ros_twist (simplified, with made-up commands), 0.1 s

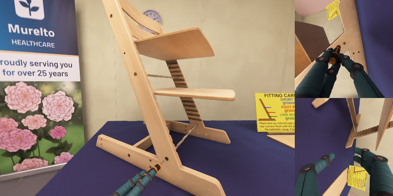R 485 -388 221, 83 25 -49, 47 15 87, 46, tips 0 -32 145, 12 31 147, -12 32 146. L 485 50 99, 87 -49 -2, 15 30 -94, 0, tips 0 -8 148, 12 -35 158, -12 -11 156. Base. Head 5 7. Camera 200 9 363, 99 9 -13, 9 -100 0

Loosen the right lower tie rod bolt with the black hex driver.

right_twist: {linear: {x: 0.000, y: 0.000, z: 0.000}, angular: {x: 0.00, y: 0.00, z: 0.00}}
right_gripper: {position: 0.046}
right_thumb: {thumb_x: 0.000, thumb_y: 0.000, thumb_z: 0.000}
right_index: {index_x: 0.000, index_y: 0.000, index_z: 0.000}
right_middle: {middle_x: 0.000, middle_y: 0.000, middle_z: 0.000}
left_twist: {linear: {x: 0.053, y: 0.016, z: -0.112}, angular: {x: 0.28, y: -0.16, z: 0.10}}
left_gripper: {position: 0.000}
left_thumb: {thumb_x: 0.000, thumb_y: 0.020, thumb_z: 0.030}
left_index: {index_x: 0.000, index_y: 0.000, index_z: 0.000}
left_middle: {middle_x: 0.000, middle_y: 0.000, middle_z: 0.000}
cmd_vel: {linear: {x: 0.000, y: 0.000}, angular: {z: 0.00}}
head: {pan: 0.00, tilt: 0.00}
